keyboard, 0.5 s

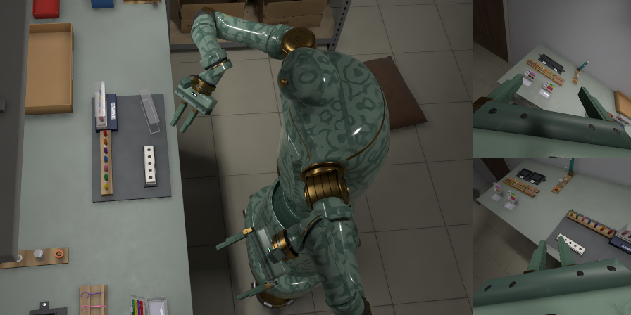R -40 1549 1002, -47 68 -56, -79 -4 61, 23. L 103 1376 506, -81 53 -25, -40 -19 89, 110. Base. Camera 2573, 7 86 50, 100 -8 0

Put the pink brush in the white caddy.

R> a54 f40 s8 e19 l2
